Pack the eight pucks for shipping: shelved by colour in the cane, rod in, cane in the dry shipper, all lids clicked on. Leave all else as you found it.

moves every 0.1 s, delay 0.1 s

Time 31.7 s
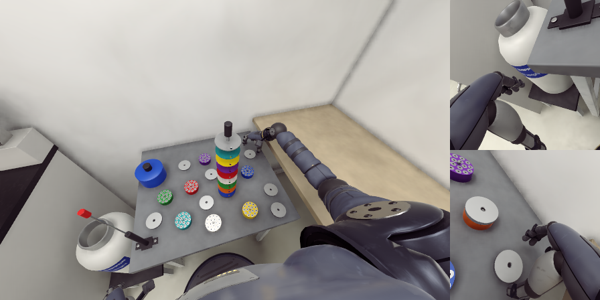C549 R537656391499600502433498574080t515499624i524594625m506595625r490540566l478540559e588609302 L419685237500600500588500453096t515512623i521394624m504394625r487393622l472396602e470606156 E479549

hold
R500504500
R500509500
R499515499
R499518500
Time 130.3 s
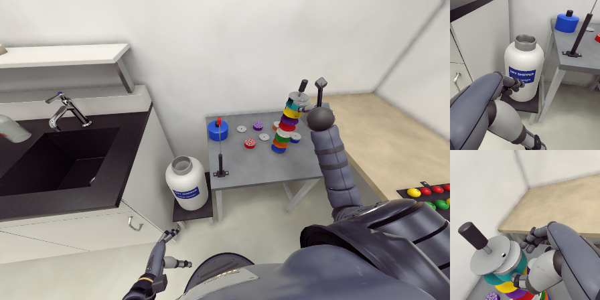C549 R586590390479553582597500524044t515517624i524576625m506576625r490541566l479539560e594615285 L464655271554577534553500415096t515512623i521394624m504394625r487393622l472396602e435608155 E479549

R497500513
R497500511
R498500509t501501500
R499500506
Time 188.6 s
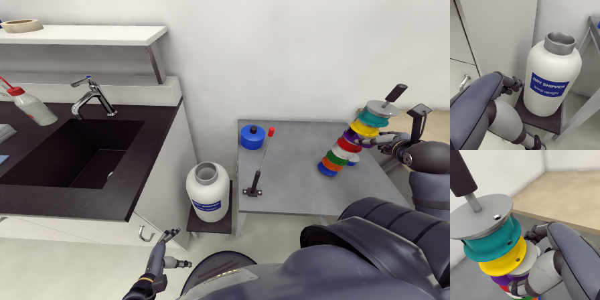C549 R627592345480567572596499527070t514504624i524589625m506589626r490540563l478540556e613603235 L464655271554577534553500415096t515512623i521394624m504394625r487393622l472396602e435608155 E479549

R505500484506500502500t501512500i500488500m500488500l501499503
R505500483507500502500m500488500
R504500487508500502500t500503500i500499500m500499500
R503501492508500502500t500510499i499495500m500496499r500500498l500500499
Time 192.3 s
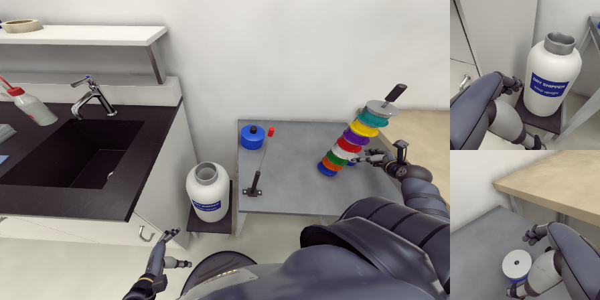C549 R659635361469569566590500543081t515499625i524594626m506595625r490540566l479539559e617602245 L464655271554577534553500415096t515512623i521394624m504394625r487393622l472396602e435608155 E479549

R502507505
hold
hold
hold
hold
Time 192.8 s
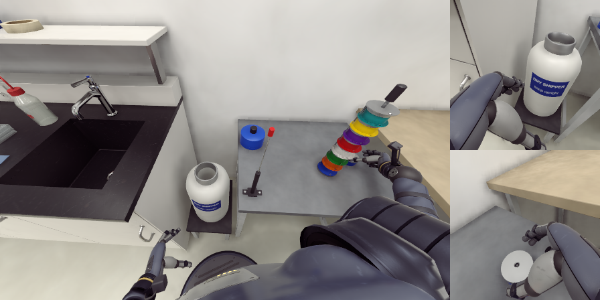C549 R660637363470567568592500540081t515499625i524594626m506595625r490540566l479539559e615605249 L464655271554577534553500415096t515512623i521394624m504394625r487393622l472396602e435608155 E479549

R499505502
R498510503
R498516505
R498518505
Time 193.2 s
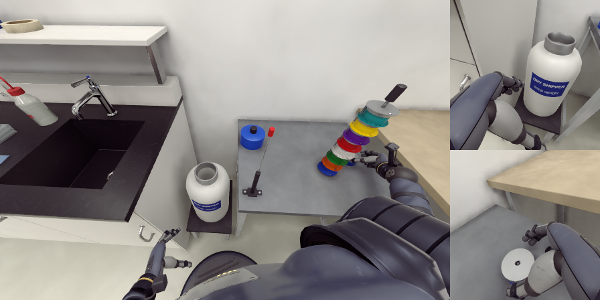C549 R659640364470567568592500540081t515499625i524594626m506595625r490540566l479539559e614605250 L464655271554577534553500415096t515512623i521394624m504394625r487393622l472396602e435608155 E479549

R498516505
R498513504
R499509503
R499505502
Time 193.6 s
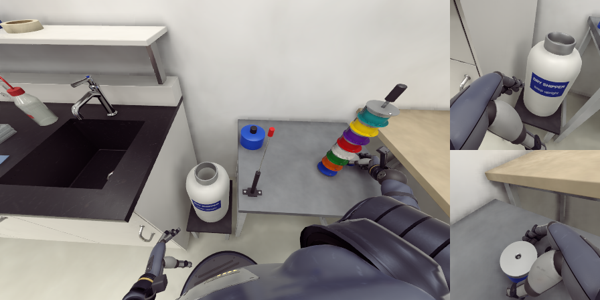C549 R658647366470567568592500540081t515499625i524594626m506595625r490540566l479539559e613607252 L464655271554577534553500415096t515512623i521394624m504394625r487393622l472396602e435608155 E479549

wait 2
R500500500
Rt500507500i500493500m500492500
Rt500511500i500489500m500488500
Rt500511500i500489500m500488500
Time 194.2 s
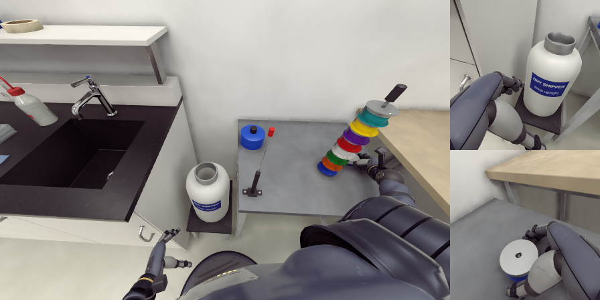C549 R658648366470567568592500540078t515500625i524592626m506593625r490540566l479539559e612608253 L464655271554577534553500415096t515512623i521394624m504394625r487393622l472396602e435608155 E479549

Rt500510500i500489500m500488500
Rt500502500i500500499m500499500
Rt500512500i500497500m500496499r500500498l500500498
Rt501522498i499493499m500493498r500500497l501500497
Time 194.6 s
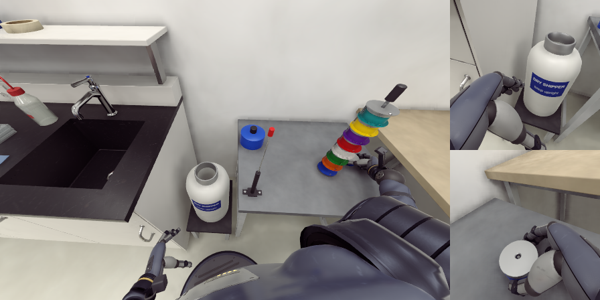C549 R658648366470567568592500540062t515506625i524583626m507583626r490540566l479539559e612608253 L464655271554577534553500415096t515512623i521394624m504394625r487393622l472396602e435608155 E479549

Rt501524498i499490500m499490498
R500497500t501524497i499488499m499487498r500500497l501501497
R500491500i499487499r500500497
R499484498500501500500t502524497l500500498
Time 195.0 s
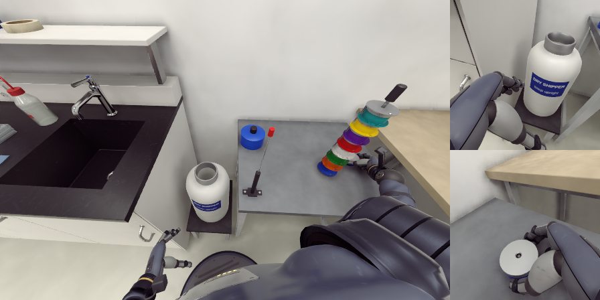C549 R658648366470567568592500540061t515509625i524584625m506584625r490540563l479539556e612608253 L464655271554577534553500415096t515512623i521394624m504394625r487393622l472396602e435608155 E479549

R498478494r500500497l500500498e501498490
R494479486498503499500e497502484
R489485475496506499500r500501497l500501498e487510477
R484494464495510499500e476517471
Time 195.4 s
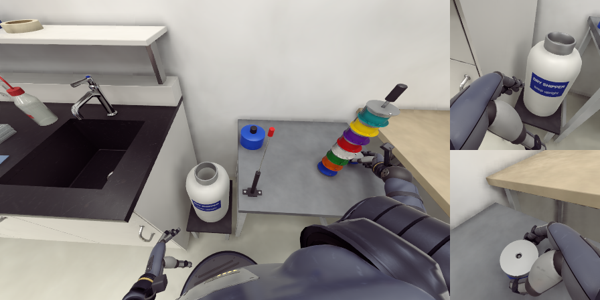C549 R657640364472568568593500538060t514509625i523584625m506584625r490540559l479540553e612608249 L464655271554577534553500415096t515512623i521394624m504394625r487393622l472396602e435608155 E479549

R480500457494512498500
R476504455495513498500r499501498l500501499
R471505457497514499500
R466505463499514499500
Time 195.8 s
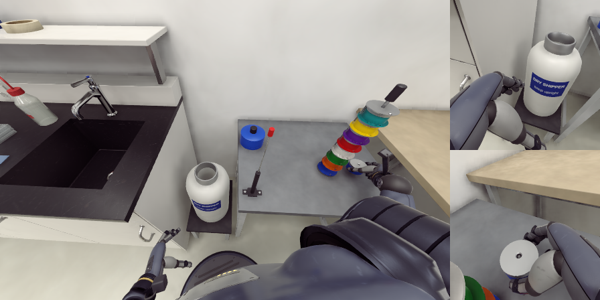C549 R650640346486574566598500521060t514509625i523584625m506584625r490541557l478541552e599616236 L464655271554577534553500415096t515512623i521394624m504394625r487393622l472396602e435608155 E479549

R461505469500515499500t503524497r500502499l500501499
R457506474503516500500e433521491
R453506478505516500500e433514490
R453504484506515500500e444506489
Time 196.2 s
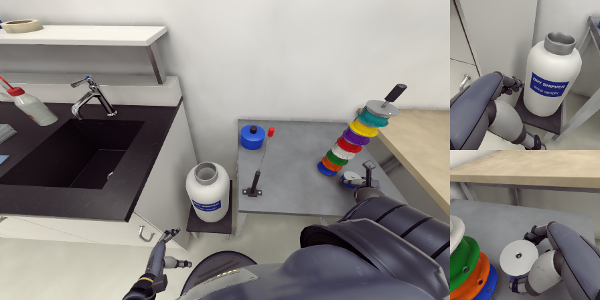C549 R635642331502574568600499498060t515509625i523584625m506584625r490543556l478542551e573626229 L464655271554577534553500415096t515512623i521394624m504394625r487393622l472396602e435608155 E479549

R458503491506514499500e457501491
R470503500505510500500e476500497
R484502509503506500500e497502504
R495501514501503500500e511503508
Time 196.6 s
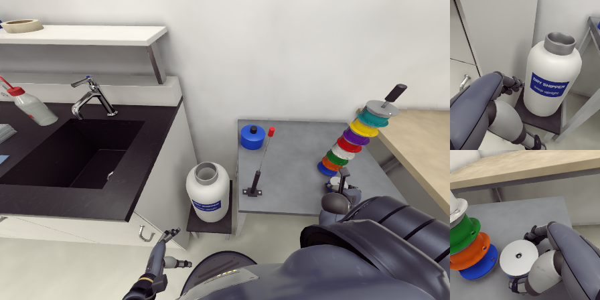C549 R619643327517568571597499478060t515509625i523584625m506584625r490543556l478542551e555627225 L464655271554577534553500415096t515512623i521394624m504394625r487393622l472396602e435608155 E479549

R500501513e515502508
R501500509e512501505
hold
hold
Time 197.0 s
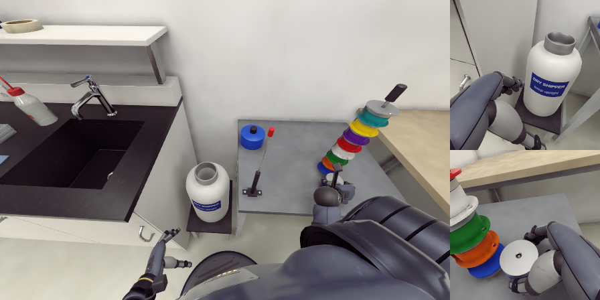C549 R618644331519567572597499475060t515509625i523584625m506584625r490543556l478542551e559628228 L464655271554577534553500415096t515512623i521394624m504394625r487393622l472396602e435608155 E479549

hold
hold
R500499500e505499498
R500498500e510498498
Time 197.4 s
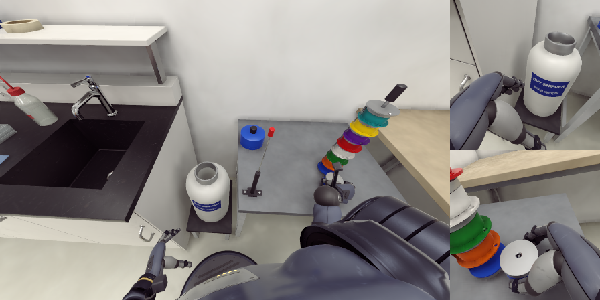C549 R618644332519567572597499475060t515509625i523584625m506584625r490543556l478542551e560628228 L464655271554577534553500415096t515512623i521394624m504394625r487393622l472396602e435608155 E479549

R501498502e512498499
R501499504e514498501
R502499508e519498504
R503499513e524498508
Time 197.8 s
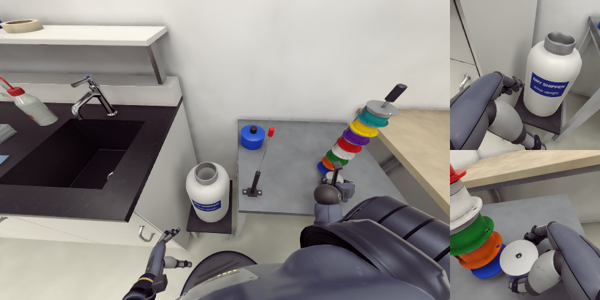C549 R619643333519567572597499475060t515509625i523584625m506584625r490543556l478542551e565628228 L464655271554577534553500415096t515512623i521394624m504394625r487393622l472396602e435608155 E479549

R505499517e527498513
R505500519e528498516
R505500519t501524497m501488497e527497516
R504499516e524496514
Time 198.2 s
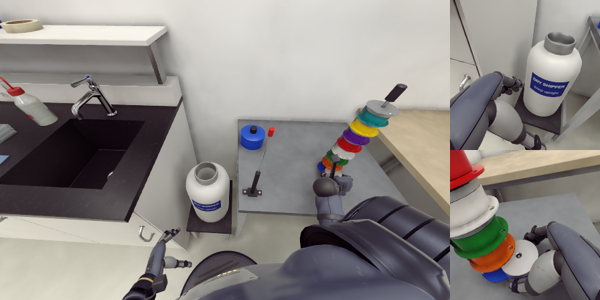C549 R620644341519567572597499475060t515509625i523584625m506584625r490543556l478542551e575627233 L464655271554577534553500415096t515512623i521394624m504394625r487393622l472396602e435608155 E479549

R503499511e515497510
R502500507t501518498i499491499m500491498
Rt501506500i500497500m500497500
R500500500t501499500i500501500m500501500
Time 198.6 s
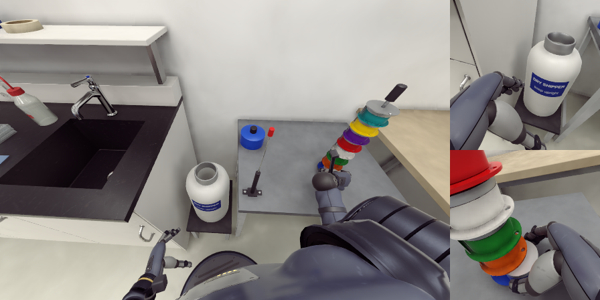C549 R622644345519567572597499475061t514508625i524583625m506584625r490543556l478542551e582626238 L464655271554577534553500415096t515512623i521394624m504394625r487393622l472396602e435608155 E479549

Rt501498500i500503500m500502500
Rt500497500i500504500m500503500
Rt500498500
Rt500499500m500503500
R500501500i500501500r500499502l500499501
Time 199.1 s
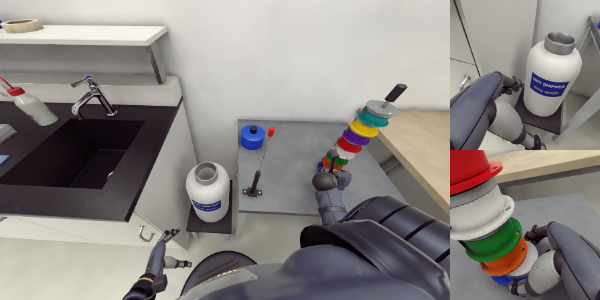C549 R622644345519567572597499475068t515505625i524588625m506587625r490543556l478542551e582626238 L464655271554577534553500415096t515512623i521394624m504394625r487393622l472396602e435608155 E479549

R500501499r500498506l500498503
R498500494502500500500r500498504l500498505e506495491
R497500488504500499500t500503500i500496500m500496500r500498508l501498508e510490482
R497500484506500499500t500511500i500488500m500488500e505491476
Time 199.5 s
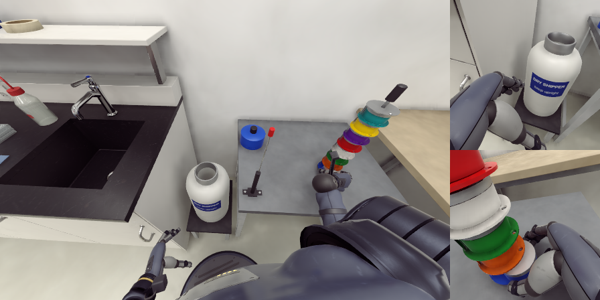C549 R621644343519566573597499475069t515505625i524588625m507589625r490541560l478540555e583625236 L464655271554577534553500415096t515512623i521394624m504394625r487393622l472396602e435608155 E479549

R497500483508500499500t500511500e500491475
R497501486508500498500t500509500i500495500m500495500e496494478
R497501492508500498500t500503500i500502500m500497500e493497484
R498501496506500499500t500498500i500499500m500499500e492499491
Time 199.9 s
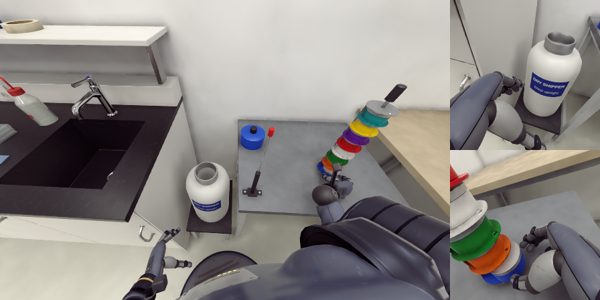C549 R620644338521557580597500475048t515516625i524578625m506578625r490540566l478539560e584621227 L464655271554577534553500415096t515512623i521394624m504394625r487393622l472396602e435608156 E479549

R500501498504500499500t500506499i500494499m500495499r500500499l501500499e495500495
R501501501t500502500i500497500m500499500r500501500l501500500e498501500
R501500504t500508499i500497500m500496499r500500499l500500499
R502499508t500499500i500501500m500502500r500500501l500500501
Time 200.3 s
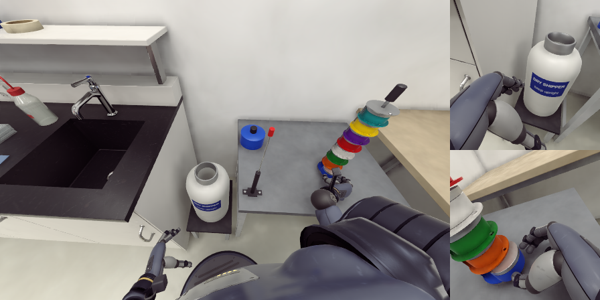C549 R620644338521553582597500475042t515519624i524575625m506575625r490540565l479539559e582621224 L464655271554577534553500415096t515512623i521394624m504394625r487393622l472396602e435608156 E479549

R504500511t500498500i500501500
R504500513
R504500514t500498500
R503500512l500500499
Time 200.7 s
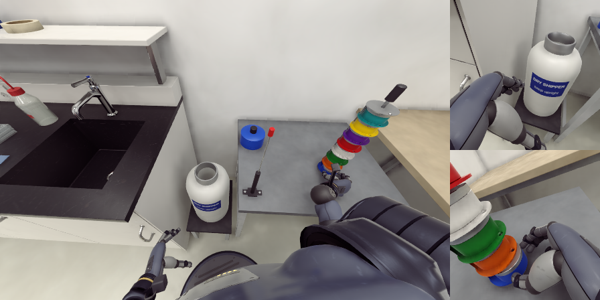C549 R621644342521553582597500475044t515517624i524576625m506576625r490540566l479539560e583623228 L464655271554577534553500415096t515512623i521394624m504394625r487393622l472396602e435608155 E479549

R502500509t500499500
R501500506
R501500504t501500500
hold
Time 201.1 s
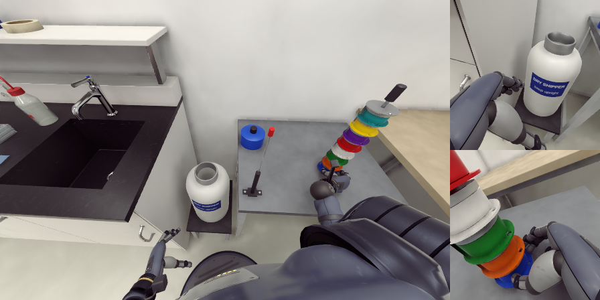C549 R622644346521553582597500475045t515516624i524576625m506577625r490540566l478539559e583624232 L464655271554577534553500415096t515512623i521394624m504394625r487393622l472396602e435608155 E479549

hold
hold
R499500496t500501500
R497500491e502496491
R496499485e508491485
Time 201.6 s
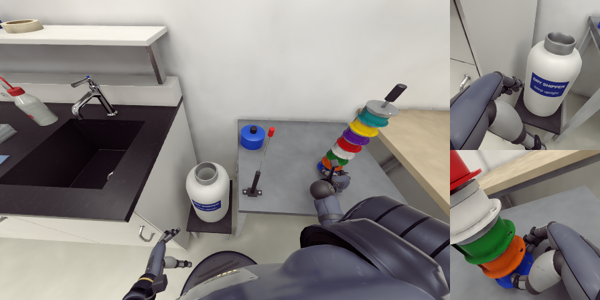C549 R622644345521553582597500475045t515517624i524576625m506577625r490540566l478539559e583624232 L464655271554577534553500415096t515512623i521394624m504394625r487393622l472396602e435608155 E479549

R495499482e511488482
R496500485e507491485
R497501491
R499500496
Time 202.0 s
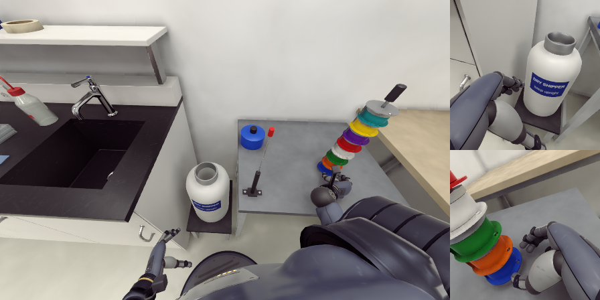C549 R620644339521553582597500475045t515517624i524576625m506577625r490540566l478539559e586620226 L464655271554577534553500415096t515512623i521394624m504394625r487393622l472396602e435608156 E479549

hold
hold
hold
R500499500 L500499500
R500496500e500495500 L500496500e500496500
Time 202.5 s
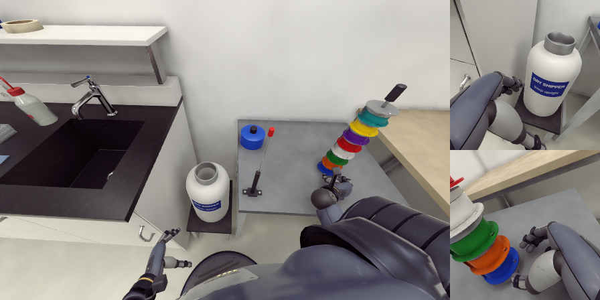C549 R620644338521553582597500475045t515517624i524576625m506577625r490540566l478539559e586620225 L464655271554577534553500415096t515512623i521394624m504394625r487393622l472396602e435608155 E479549

R500491500e500490500 L500491500e500490500
R500486500e500485500 L500486500e500485500
R500482500e500481500 L500481500e500482500
R500477500e501479500 L500477500e500479500
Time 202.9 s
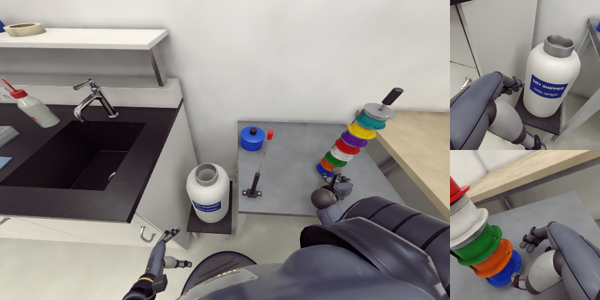C549 R620644338521553582597500475045t515517624i524576625m506577625r490540566l478539559e586620225 L464655271554577534553500415096t515512623i521394624m504394625r487393622l472396602e435608155 E479549

R500473500e501478500 L500474500e500478499
R500474500e500478500 L500475500e500478499
R500477500e500478500 L500476500e500478500
R500479500e500479500 L500478500e500478500
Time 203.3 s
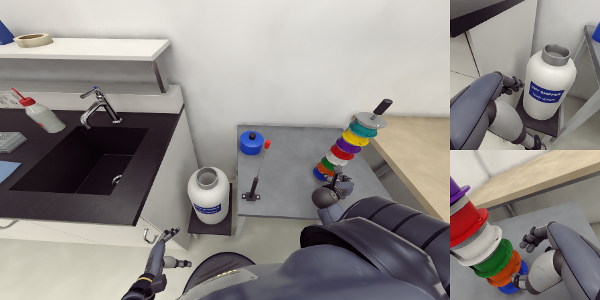C549 R620642338521553582597500475045t515517624i524576625m506577625r490540566l479539559e587619225 L464653271554577534553500415096t515512623i521394624m504394625r487393622l472396602e435608155 E479549

R500479500e500479500 L500479500e500479500
R500480500e500479500 L500481500e500479500
R500480500e500479500 L500480500e500479500
R500479500e500479499 L500478500e500479500
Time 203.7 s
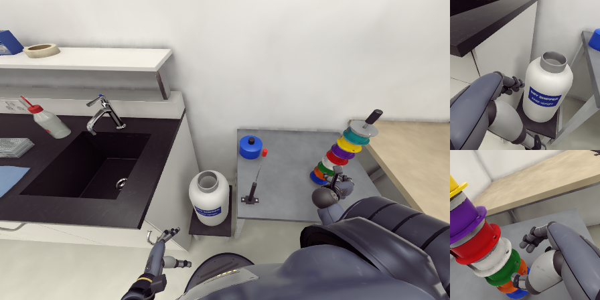C549 R620642338521553582597500475045t515517624i524576625m506577625r490540566l479539559e587619225 L464653271554577534553500415096t515512623i521394624m504394625r487393622l472396602e435608155 E479549

R500479500e500479499 L500479500e500479500
R500479500e500479500 L500479500e500479500
R500480500e499479500 L500480500e500479500
R500480500e499479500 L500479500e500479500
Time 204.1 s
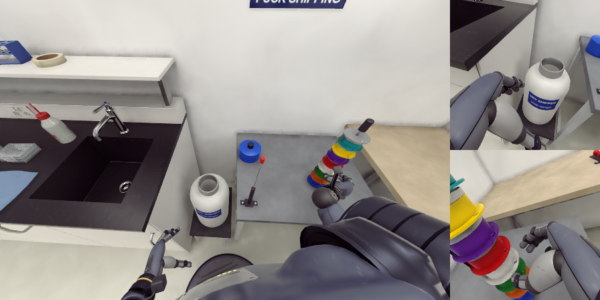C549 R620642338521553582597500475045t515517624i524576625m506577625r490540566l479539559e587619225 L464653271554577534553500415096t515512623i521394624m504394625r487393622l472396602e435608155 E479549

R500479500e500479499 L500479500e500479500
R499479500e500479500 L500479500e500479500
R500478500e500479500 L500478500e500479500
R500479500e500479500 L500479500e500479500
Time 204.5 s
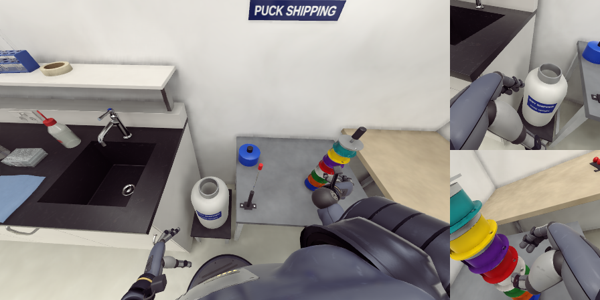C549 R620642338521553582597500475045t515517624i524576625m506577625r490540566l478539559e587619225 L464653271554577534553500415096t515512623i521394624m504394625r487393622l472396602e435608155 E479549

R500479500e500479500 L500480500e500479500
R500479500e500479500 L500480500e500479500
R500480500e500479499 L500479500e500479500
R500480500e500479499 L500480500e500479500
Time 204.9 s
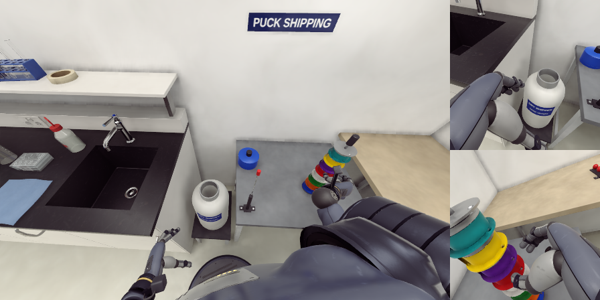C549 R620642338521553582597500475045t515517624i524576625m506577625r490540566l479539559e587619225 L464653271554577534553500415096t515512623i521394624m504394625r487393622l472396602e435608155 E479549

R500482500e499479500 L500482500e500479500
R500485500e499480500 L500486500e500481501
R500491500e499487500 L499490500e500487501
R500496500
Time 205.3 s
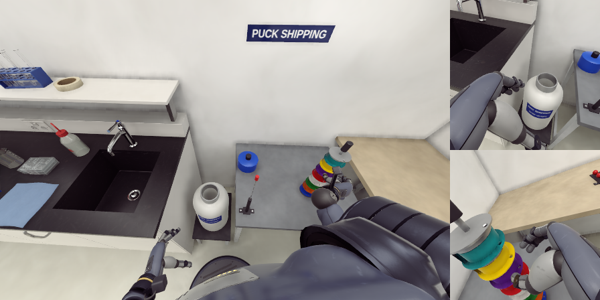C549 R620644338521553582597500475045t515517624i524576625m506577625r490540566l478539559e586620225 L464655271554577534553500415096t515512623i521394624m504394625r487393622l472396602e435608155 E479549

hold
hold
hold
hold
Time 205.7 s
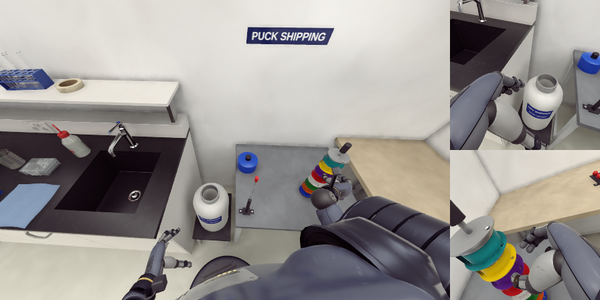C549 R620644338521553582597500475045t515517624i524576625m506577625r490540566l479539559e586620225 L464655271554577534553500415096t515512623i521394624m504394625r487393622l472396602e435608155 E479549

R500499500i500501500
Rt500495501i499507501m499492497
Rt500485502i496516502m498479484
Rt500480501i495524500m499470465
Rt500480498i494521497m501476459
Rt500484497i495513497m501489468
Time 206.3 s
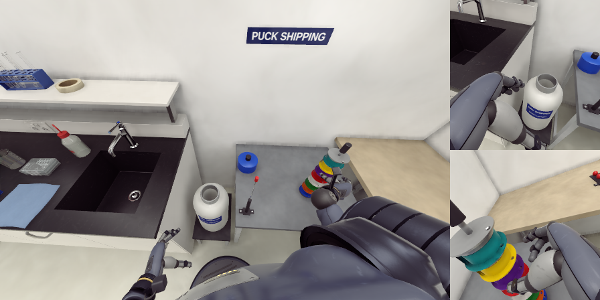C549 R620644338521553582597500475058t515500626i520597626m505549599r490540566l478539559e586620225 L464655271554577534553500415096t515512623i521394624m504394625r487393622l472396602e435608155 E479549

Rm501499486
Rm500500493
hold
R496498499499498500500t500510501i499494501m500499498
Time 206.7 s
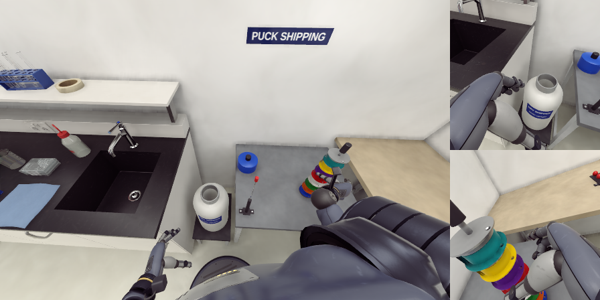C549 R620644338521553582597500475071t515488623i516604624m506544575r490540566l479539559e586620225 L464655271554577534553500415096t515512623i521394624m504394625r487393622l472396602e435608155 E479549

R488492498498494500500t500516501i499488501
R477486497497488499500t500515501i500488501
R465481497496482499500t500512500i500493499e519480483
R457479498494478498500t500513500i500492499e526476486
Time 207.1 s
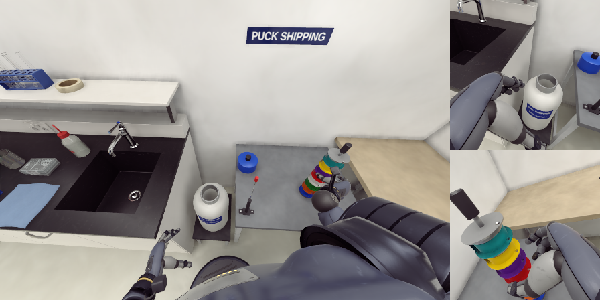C549 R613640337511555583599499487049t515503624i515591626m506544574r490540566l479539559e588617221 L464655271554577534553500415096t515512623i521394624m504394625r487393622l472396602e435608155 E479549

R453481503493476498500t500514500i500490500e529477495
R451486509493475497500t500512500i500488500e530481506
R450490514492474497500t500509500i500488500e532485517
R451492517492474497500t500499500i500499500e533487528
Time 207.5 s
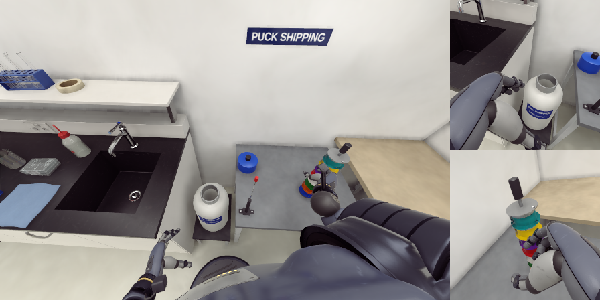C549 R591633338485564576597495523028t515518624i515579626m506543574r490540566l479539559e600608220 L464655271554577534553500415096t515512623i521394624m504394625r487393622l472396602e435608156 E479549

R452491519493474496500t501506499i501492499m500500498r500500498l500500499e534487536
R455488518494473496500t500502500i500495500m500501500r500500499l501500500e534483541
R459483517495473498500t500506499i500492499m500500499e535477543
R464477516496473499500t499499500i499500500m500500501r500500501l500500501e535468543
